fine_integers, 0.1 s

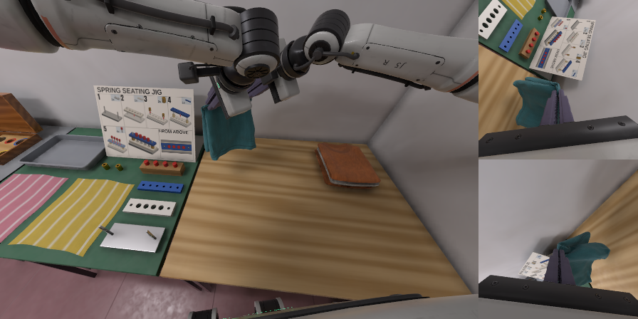R 643 -98 1064, 66 40 -64, -57 -30 -77, 3. L 585 17 1068, 70 31 -65, 57 30 76, 5. Base. Head -7 46. Camera 150 -10 1283, 69 -8 -72, -12 -99 0
64341,-9797,106410,-19978,11816,-5108,288,58456,1684,106841,13141,21089,9524,540,0,0,0,-1205,8000

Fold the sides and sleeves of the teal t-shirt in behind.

64375,-9822,106418,-19939,11813,-5138,340,58444,1691,106827,13158,21077,9550,414,0,-6,2,-1200,7999
